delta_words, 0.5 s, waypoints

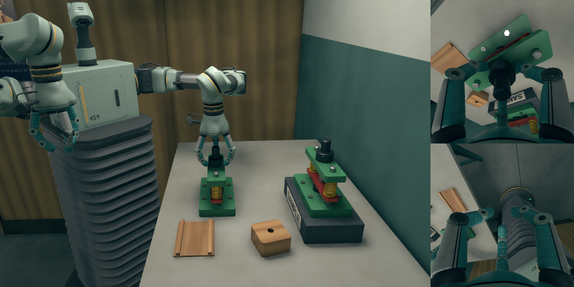R -362 273 680, 1 100 0, -71 1 71, 35, tips 0 -26 146, 22 13 147, -22 13 146. L -8 419 889, 2 100 -1, 2 1 100, 54, tips 0 35 146, 31 -17 146, -30 -17 146. Base. Camera 563, -1 38 92, 100 3 0

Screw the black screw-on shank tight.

R right 0 tipaway 0 open 1t500501500i500500500m500500500 L up 1 cw 7 close 13t500497500i493504500m507504500 B500500499
